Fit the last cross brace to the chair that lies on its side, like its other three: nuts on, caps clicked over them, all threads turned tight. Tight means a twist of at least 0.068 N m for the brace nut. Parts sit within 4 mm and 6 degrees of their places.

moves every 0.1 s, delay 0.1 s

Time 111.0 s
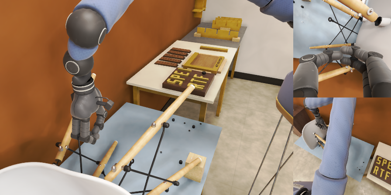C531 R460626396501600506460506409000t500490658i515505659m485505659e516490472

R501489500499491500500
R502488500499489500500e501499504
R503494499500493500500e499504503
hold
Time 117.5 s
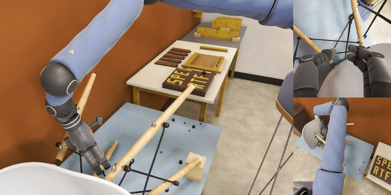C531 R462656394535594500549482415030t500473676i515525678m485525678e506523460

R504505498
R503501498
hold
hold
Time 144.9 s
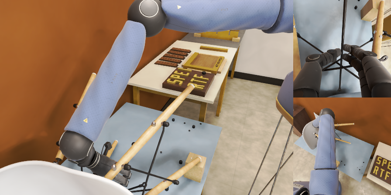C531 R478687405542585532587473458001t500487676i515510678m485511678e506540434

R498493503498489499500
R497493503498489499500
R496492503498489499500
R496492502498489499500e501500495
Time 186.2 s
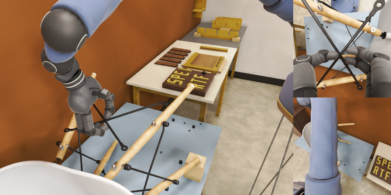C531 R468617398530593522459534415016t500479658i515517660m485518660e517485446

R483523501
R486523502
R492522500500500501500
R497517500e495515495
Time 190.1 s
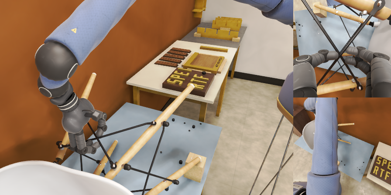C531 R462634399529594520458531415016t500480657i515517660m485518660e512498446

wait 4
Rt500507496i500494497m500494497
R501499500t500502499i500498499m500498499
Rt500499500i500501500m500501500
Rt500498500i500502500m500502500
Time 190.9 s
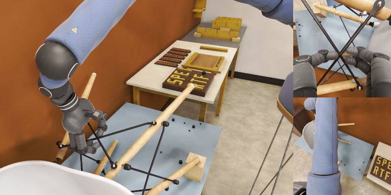C531 R462634399529594520458531415017t500478658i515518660m485518660e512498446

R501499499t500497500i500503500m500503500
Rt500496500i500505500m500505500
Rt500488502i500513500m500512500
Ri500511500
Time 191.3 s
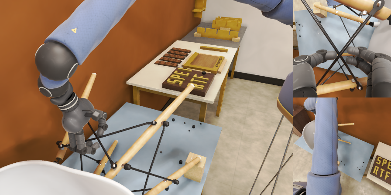C531 R461634399529594520458531415026t500474658i515522660m485523660e512498446

Rt500494501
Rt500500499
hold
hold
R501496498
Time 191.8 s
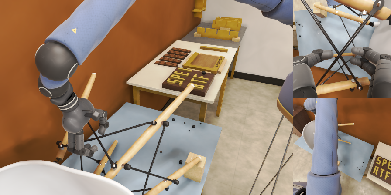C531 R462634399529594520458531415043t500467658i515532660m485532660e512498446

R500492498
R498488497
R497484497t500505501i500496500m500495500
R499481498t500513501i500488500m500488500
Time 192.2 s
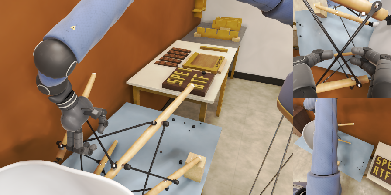C531 R461631399529594520458531415042t500467658i515532660m485532660e513496445

R502478501500500501500t500512500i500488500m500488500
R506472509498499505500t500500499i500499499m500499499
R510466517495497510500t500501498i500498498m500498498e514466550
R514469524493495515500t500499500i500496500m500496500e521459566
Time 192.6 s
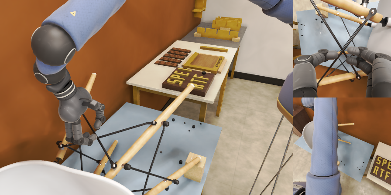C531 R461621401524595519457528414024t500476658i515523660m485523660e517486456

R517476526492495519500t500502501i500496501m500496501e524465573
R517484526491494521500t500504501i500497501m500497501e526476577
R517488527491493523500t500504499i500498499m500498499e529484579
R519492529492492525500t500502500i500499500m500499500e531490577
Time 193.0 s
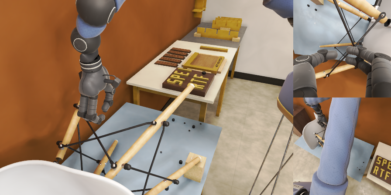C531 R467613412495600508461505408017t500479659i515519660m485519660e529473487

R521495531493492527500t500501499i500497499m500497499e531496574
R523498534494491527500t500504497i500495498m500495498e530503569
R525502538497490527500t500500501i500500501m500501500e529510566
R527506543502489521500t500499501i500502501m500502501e526515558
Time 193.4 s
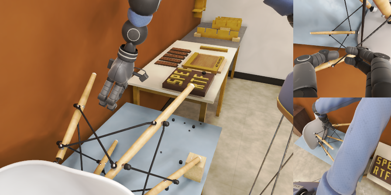C531 R474611426457590496475484405011t500482657i515515659m485515659e542472516

R530511548508489513500e523516549
R530515550512488506500e522515542
R531520549514488502500e519516536
R531525546515488499500e515518532
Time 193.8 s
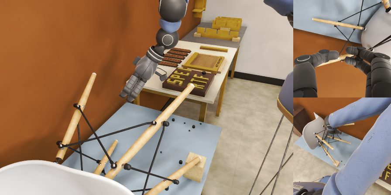C531 R486617446443582497494493400015t500481658i515518660m485518660e552478534

R531529544515488497500
R531534541514487496500e513535536
R530538537514487495500e511545538
R530544533513486495500e510551535
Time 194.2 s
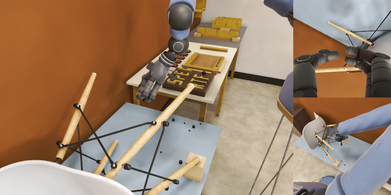C531 R499630465447584504514513402015t500481658i515518660m485518660e557491548

R527547527512487496500e507551529
R526550521511487497500e504553524
R525554516511487497500e501553519
R522556511508488495500e500549514
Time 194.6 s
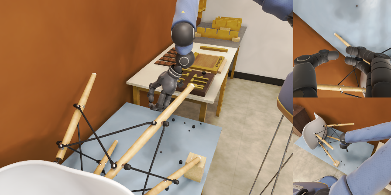C531 R510651476450586508533528410015t500480658i515518660m485518660e557511557

R518557506505488490500
R514556502502489483500e498536506
R511556500500490477500
R508555498497492475500
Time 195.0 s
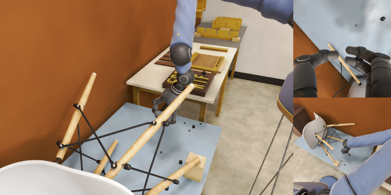C531 R518677479466594507553526419015t500480658i515518660m485518660e553526557

R505554497496494476500
R503551497496496480500
R502542497497498487500e492539495
R502533498498500493500e504542506
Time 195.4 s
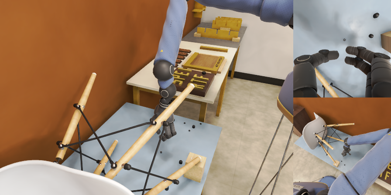C531 R520700478496600501564503423015t500480658i515518660m485518660e546539551

R503524500e509536509
R501514500e508526506
hold
hold
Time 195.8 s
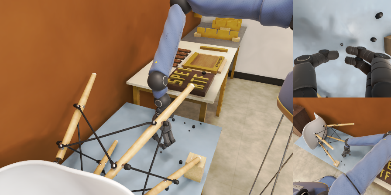C531 R521709478500600500564500423015t500480658i515518660m485518660e548550553

hold
hold
R501504499500493500500e504509504
R501510498500486500500e507519506
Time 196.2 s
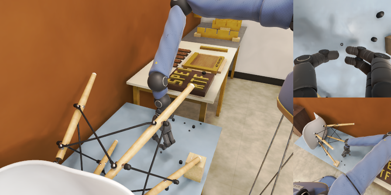C531 R520709478500600500565500424015t500480658i515518660m485518660e549551554

R502514498500479501500e512529508
R501515499500474501500e514532508
R501515499500471501500e508524503
R501516498500472500500e503519499
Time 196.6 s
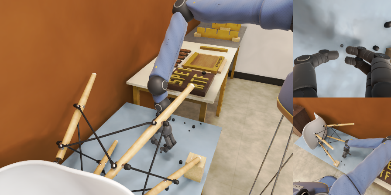C531 R520716477500600500586500448015t500480658i515518660m485518660e552562556

R501517498500480501500e506521501
R502516499500490501500e505518500
R502510499500496501500e502509500
Re500504499
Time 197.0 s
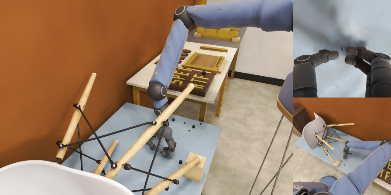C531 R521723477500600500596500471015t500480658i515518660m485518660e553568555

R500498499500500500500
hold
hold
R501499499
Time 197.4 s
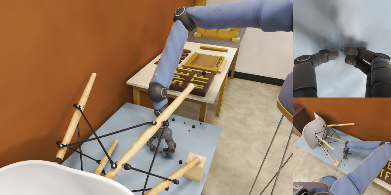C531 R521723477500600500596500472015t500480658i515518660m485518660e553568555

R501501499
R501502500
R501502500
R501501499
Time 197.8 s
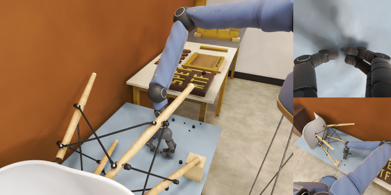C531 R521724477500600500596500472015t500480658i515518660m485518660e553569555

R501501499
R501501499
R501501499
R501501499
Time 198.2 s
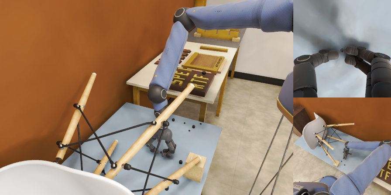C531 R521725477500600500596500472015t500480658i515518660m485518660e553569555

R501501500
R501498500
hold
hold
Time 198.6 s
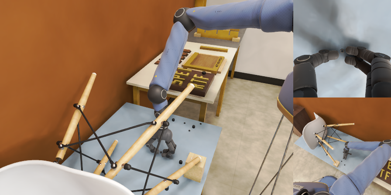C531 R521725477500600500596500472015t500481658i515518660m485518660e553569555

R501499499
hold
hold
R501498500
hold
hold
R501498499
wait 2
Rt500505500i500496500m500496500
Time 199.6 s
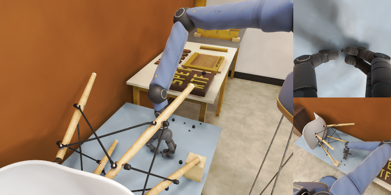C531 R521725477500600500596500472015t500481658i515518660m485518660e553569555

Ri500495500m500495500
Rt500505500i500495500m500495500
Rt500504500i500495500m500495500
Ri500495500m500495500
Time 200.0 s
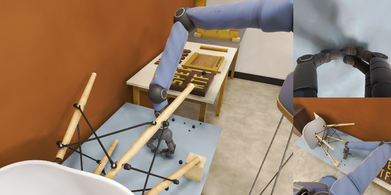C531 R521725477500600500596500472004t500486658i515513660m485512660e553569555

Rt500503500i500495500m500495500
Rt500500499i500499499m500500499
Rt500502498i500498498m500500499
R500498499m500500499
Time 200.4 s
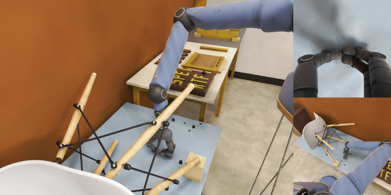C531 R521725477500600500596500472002t500487659i515512661m485510659e553569555

R500495499t500503498i500496498m500498499
R501490499
R501486499
R500484499
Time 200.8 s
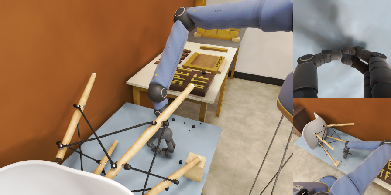C531 R521722477500600500596500472001t500487658i515512661m485508659e554568556

R500489500
R501495500
hold
hold
R501490499
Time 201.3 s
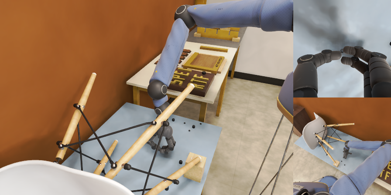C531 R521719477500600500596500472001t500487658i515512661m485508659e554566556

R501479500
R500466501501500503500
R499456502502499508500e515478517
R498446503503497515500e522474521
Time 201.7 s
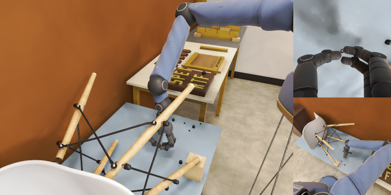C531 R521710477497600500596503472001t500487658i515512661m485508659e558560561

R498439504505496521500e528475524
R497437505507496525500
R495436504508495526500
R492436504508494521500e522484515
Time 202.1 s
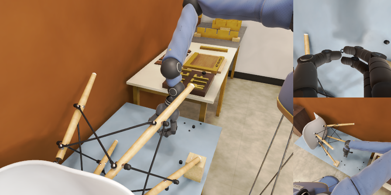C531 R518685480466594507591534479000t500487658i515512661m485508659e570551570

R491436503507494514500e514478510
R488435500505494505500e507472506
R487436498504494499500e504469502
R486434495504493497500e502467500
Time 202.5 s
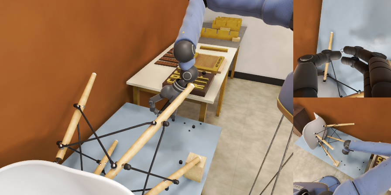C531 R514658481451587509586549490000t500487658i515512661m485508659e574540573

R487435492503493497500e500467498
R487436487503493498500e497467495
R487437481503493499500e493470493
R488437474503492500500e488468489
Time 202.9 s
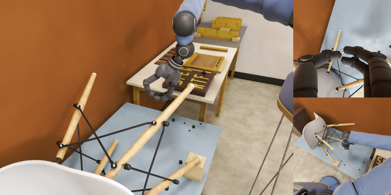C531 R508632477453588507588547501000t500487658i515512661m485508659e572526571

R489443468502492501500e484468484
R492447461501492502500e482468481
R494451455500492502500e480468478
R497458450499493501500e476471473
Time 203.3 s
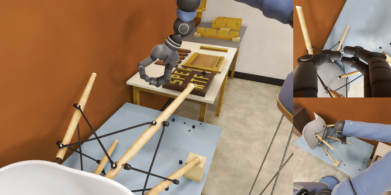C531 R504606461450587502586549514000t500487658i515512661m485508659e563511561

R499464445498493500500e475472471
R501471440498493494500e471473465
R503477437499493486500t500502499i500495497e468474459
R504486436500493479500e464480451
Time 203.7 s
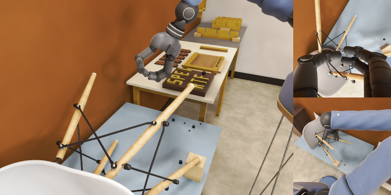C531 R503595440455589497587545520000t500487658i515512661m485508659e549498544

R505494436501494474500e461486444
R507504438502496474500e459493440
R509513441503498477500e460499437
R509520454503499485500e472495447
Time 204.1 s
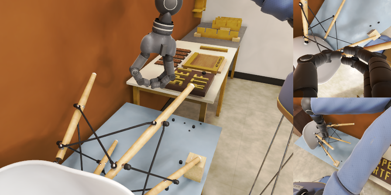C531 R506595414489599497596512527001t500487658i515512660m485508659e532492517

R508523468502499492500e485487460
R507521483e496484476
R504517492e500487487
R502510498499500500500e501495496
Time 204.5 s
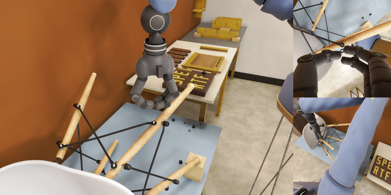C531 R509604402500600500596500528001t500487658i515512660m485508659e528486503

Re501499501
hold
hold
R501508499
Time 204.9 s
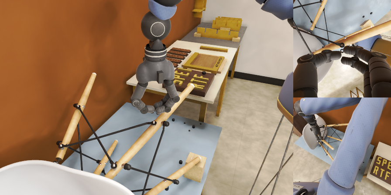C531 R509606402500600500596500528001t500487658i515512660m485508659e528485503

R501518499
R501522499500501500500
R501520499
R501512499
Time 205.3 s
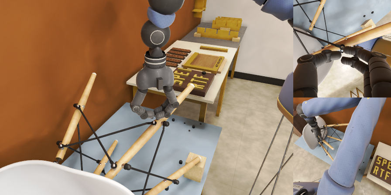C531 R509613402500600500596500528001t500487658i515512660m485508659e525491502

hold
hold
hold
hold
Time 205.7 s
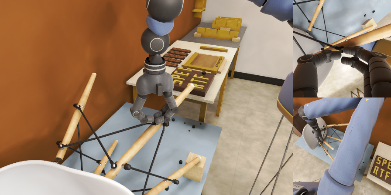C531 R509616402500600499596500528001t500487658i515512660m485508659e525492502

R501500499
hold
R501500499
R501500499
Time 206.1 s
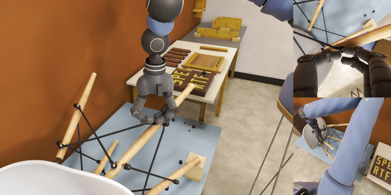C531 R509616402500600499596500528001t500487658i515512660m485508659e525492502

R502500499
R502500499
R501500499
R501501499
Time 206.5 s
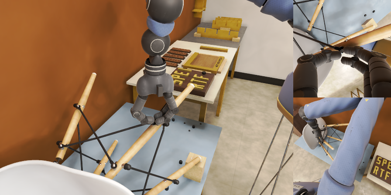C531 R509617402500600499596500528001t500487658i515512660m485508659e524492502

R501501499
R501499499
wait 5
R501498499500504500500t500503499
R500498499500510500500t500505498i500493497m500498499
